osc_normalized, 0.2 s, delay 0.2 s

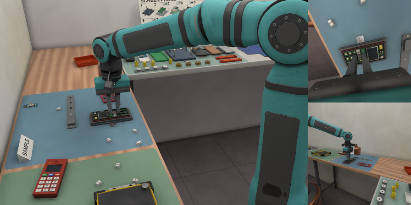R 564 -281 854, 0 0 -100, 90 43 0, 15. Camera 267 543 1372, 16 -86 -49, -98 -18 0

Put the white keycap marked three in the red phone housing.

[0.005, -0.025, 0.071, 0.002, 0.002, 0.041, 0.61]
